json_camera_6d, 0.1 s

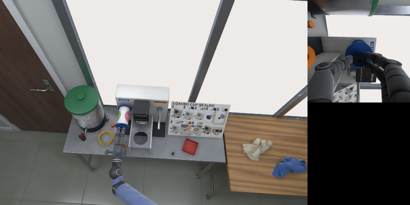R -212 192 1402, 6 -86 50, 7 -50 -86, 30, tips 0 -26 176, 15 26 177, -15 26 178. Base. Camera 1550, 3 -50 -86
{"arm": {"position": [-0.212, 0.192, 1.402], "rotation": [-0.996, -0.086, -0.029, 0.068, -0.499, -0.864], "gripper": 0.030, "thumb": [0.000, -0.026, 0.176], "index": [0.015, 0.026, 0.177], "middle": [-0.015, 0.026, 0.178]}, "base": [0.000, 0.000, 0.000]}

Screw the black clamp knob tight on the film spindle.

{"arm": {"position": [-0.214, 0.192, 1.401], "rotation": [-0.874, -0.289, -0.391, 0.483, -0.418, -0.769], "gripper": 0.015, "thumb": [0.000, -0.009, 0.170], "index": [0.015, 0.014, 0.174], "middle": [-0.015, 0.013, 0.174]}, "base": [0.000, 0.000, 0.000]}
